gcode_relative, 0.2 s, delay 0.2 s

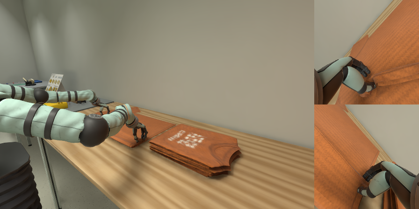R 635 -232 20, 0 0 -100, 100 1 0, 25, tips 12 21 104, 18 58 105, 3 58 105. L 731 269 21, 0 0 -100, -100 -1 0, 26, tips 13 -21 104, 17 -59 105, 3 -59 105. Base. Camera 102 -857 437, 71 65 -27, 67 -74 -4

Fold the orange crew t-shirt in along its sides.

T1 G91 G1 X3.9 Y-0.3 Z0.3 A0.0 B0.0 C0.0 S39.7
T1 M100 (thumb) -0.1 -2.5 0.0
T1 M100 (index) 0.0 3.5 0.0
T1 M100 (middle) 0.0 2.6 0.0
T2 G91 G1 X3.0 Y-0.2 Z0.0 A0.0 B0.0 C0.0 S40.4
T2 M100 (thumb) 0.0 2.3 0.0
T2 M100 (index) 0.0 -3.2 0.0
T2 M100 (middle) 0.0 -3.2 0.1
